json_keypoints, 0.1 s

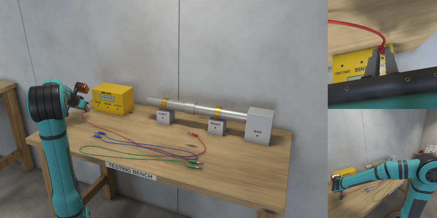R 655 165 56, 70 -18 -69, 24 97 0, 12. Camera -767 -556 761, 89 16 -42, 17 -99 -1
{"arm": {"points": [571.0, 185.6, 139.1, 650.9, 149.0, 55.9, 658.8, 180.2, 56.0]}}

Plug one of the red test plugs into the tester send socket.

{"arm": {"points": [578.2, 180.9, 139.0, 659.2, 149.4, 55.7, 664.3, 168.8, 55.8]}}
